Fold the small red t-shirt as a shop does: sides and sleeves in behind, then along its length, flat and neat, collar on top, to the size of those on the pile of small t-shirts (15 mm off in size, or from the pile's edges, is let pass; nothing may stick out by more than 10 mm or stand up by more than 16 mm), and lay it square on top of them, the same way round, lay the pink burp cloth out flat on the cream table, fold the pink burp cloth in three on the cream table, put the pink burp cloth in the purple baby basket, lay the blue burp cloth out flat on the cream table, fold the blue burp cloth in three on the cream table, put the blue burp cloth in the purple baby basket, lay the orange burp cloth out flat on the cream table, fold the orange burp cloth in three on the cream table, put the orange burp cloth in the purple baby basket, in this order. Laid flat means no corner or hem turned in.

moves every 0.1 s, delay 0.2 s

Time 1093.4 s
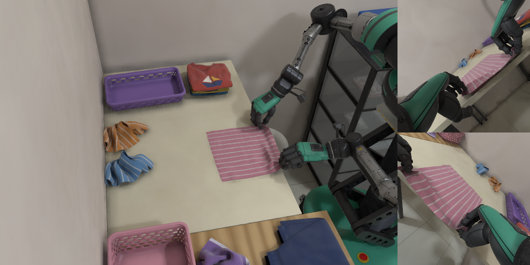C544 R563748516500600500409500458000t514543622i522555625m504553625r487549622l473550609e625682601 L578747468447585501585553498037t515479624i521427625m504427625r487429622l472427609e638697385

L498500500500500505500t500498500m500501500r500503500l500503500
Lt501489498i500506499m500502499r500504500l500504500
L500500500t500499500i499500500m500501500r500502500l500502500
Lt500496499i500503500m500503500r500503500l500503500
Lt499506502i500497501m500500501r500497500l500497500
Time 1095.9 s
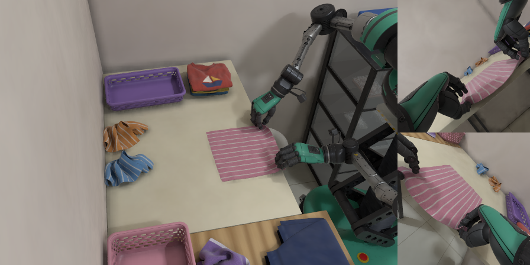C544 R563748516500600500409500458000t514543622i522555625m504553625r487549622l473550609e625682601 L573746469433575501575567498021t515470624i521434625m504434625r487437622l472435609e638701387

L501499500t500496500i500504500m500505500l500504500
L501500500t500496500i500504500m500505500r500506500l500506500
Lt500496500i500505500m500505500r500506500l500506500
L502501499t500496500i500505500m500505500r500506500l500506500
Lt500496500i500505500m500505500r500506500l501506500
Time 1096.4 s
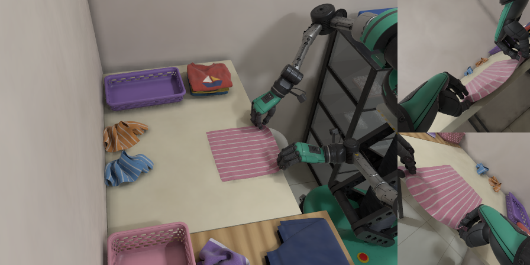C544 R563748516500600500409500458000t514543622i522555625m504553625r487549622l473550609e625682601 L573746469433575501575567498008t515465624i521441625m504443625r487445622l472443609e639700387

L501500500t500496500i500505500m500505500r500505500l501505500
Lt500496500i500505500m500505500
Lt500495500i500506499m500506500
Lt500493499i500507498
Li500504499m500502499
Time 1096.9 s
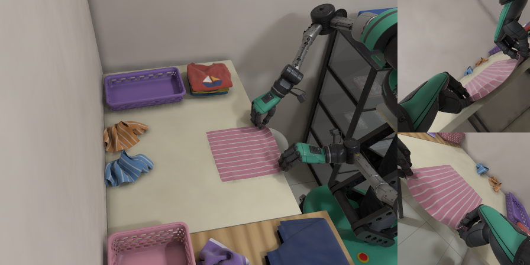C544 R563748516500600500409500458000t514543622i522555625m504553625r487549622l473550609e625682601 L574746468433575501575567498000t515462625i521447626m504450626r487453622l473450610e639701387

Lt500485495i499509497m501504497
Lt501477491i498514495m501507496
Lt502473488i498516493m501508496
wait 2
Li492513494
Li492513495
